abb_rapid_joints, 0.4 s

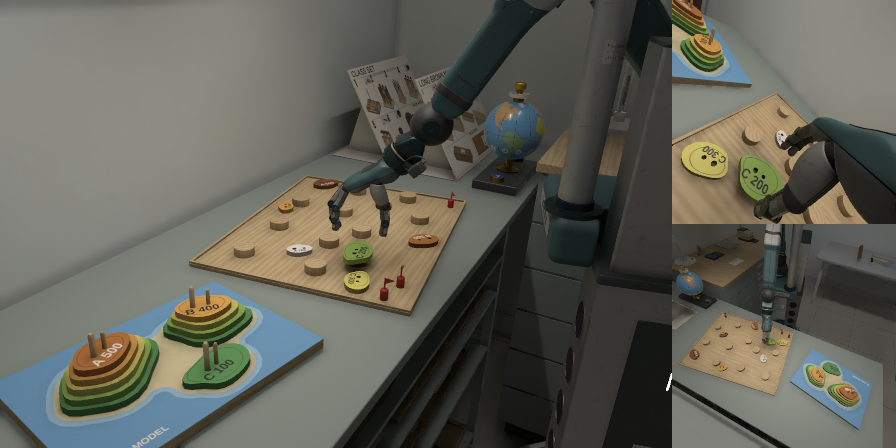R joints -93 30 119 -7 5, 10 533 84, -5 1 -100, 1 100 1, 77, tips 15 1 124, 21 92 126, 4 93 126. Torso joints 598. Base. Camera -994 330 541, 89 22 -40, 25 -97 3
MoveAbsJ [-93.4,30.3,118.9,-7.1,5.1], vmax, fine, tool0;
g_MoveTo 76.5;
Set_thumb [15.1,1.1,124.5];
Set_index [21.1,92.5,125.7];
Set_middle [4.2,92.8,125.8];
Set_torso [598.3];
Set_base [0.0,0.0,0.0];

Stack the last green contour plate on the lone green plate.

MoveAbsJ [-93.7,37.1,118.1,-13.0,5.6], vmax, fine, tool0;
Set_thumb [15.1,0.6,124.5];
Set_index [21.1,92.7,125.6];
